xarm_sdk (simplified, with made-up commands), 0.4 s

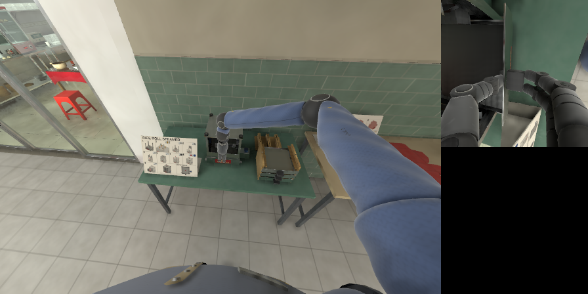R 845 59 157, 22 1 -98, -98 1 -22, 35, tips 0 -30 177, 15 27 178, -15 27 177. Base. Camera 140 4 974, 69 7 -72, 10 -100 0
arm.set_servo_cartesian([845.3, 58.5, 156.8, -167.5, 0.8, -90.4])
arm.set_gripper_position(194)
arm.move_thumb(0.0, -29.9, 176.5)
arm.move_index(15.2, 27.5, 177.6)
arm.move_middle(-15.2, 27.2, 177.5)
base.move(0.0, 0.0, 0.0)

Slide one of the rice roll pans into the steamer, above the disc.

arm.set_servo_cartesian([850.5, 58.3, 156.0, -160.7, 0.1, -90.4])
arm.set_gripper_position(238)
arm.move_thumb(0.0, -34.4, 176.7)
arm.move_index(15.2, 31.8, 177.8)
arm.move_middle(-15.2, 31.7, 177.7)
